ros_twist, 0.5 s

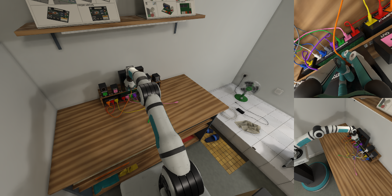R 867 -46 153, 32 1 -95, 95 4 32, 28, tips 0 28 100, 6 -2 147, 9 15 146, -13 15 147, -12 -1 148. Base. Camera 19 153 835, 67 -30 -68, -41 -91 0

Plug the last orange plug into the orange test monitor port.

twist: {linear: {x: 0.001, y: 0.006, z: 0.001}, angular: {x: 0.01, y: -0.02, z: 0.00}}
gripper: {position: 0.009}
thumb: {thumb_x: 0.000, thumb_y: 0.000, thumb_z: 0.000}
index: {index_x: 0.019, index_y: -0.009, index_z: 0.009}
middle: {middle_x: 0.018, middle_y: -0.007, middle_z: 0.006}
ring: {ring_x: 0.006, ring_y: -0.011, ring_z: -0.003}
little: {little_x: 0.012, little_y: -0.012, little_z: -0.006}
cmd_vel: {linear: {x: 0.000, y: 0.000}, angular: {z: 0.000}}
